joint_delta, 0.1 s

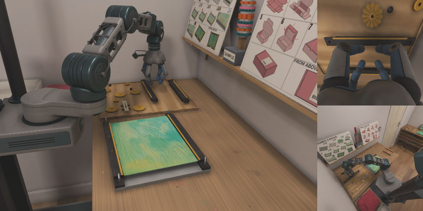R joints 21 -74 52 59 1 69 6, 524 348 72, 0 0 -100, 69 72 0, 48, tips 0 -33 158, 33 0 158, 0 34 158, -33 0 157. Torso joints 559. Base. Camera 256 -844 520, 21 87 -44, 97 -23 1

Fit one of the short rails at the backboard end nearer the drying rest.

R511482496514500490507501t500499500i500500500m500500500r500500500 B500500500
